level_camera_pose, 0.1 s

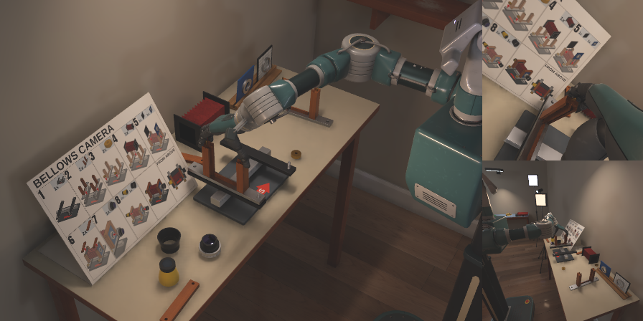R -44 1104 1248, 0 100 2, -82 -1 58, 96, tips 16 -24 117, 22 115 119, 5 114 121, -12 109 120, -28 107 101. Base. Camera 1293, 0 67 74, 100 0 0
R489776562500600502418499558096t500500500i500500500m500500500r500500500l500500500 B500500500

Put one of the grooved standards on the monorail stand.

R489777562t497511503i500480506m500485503
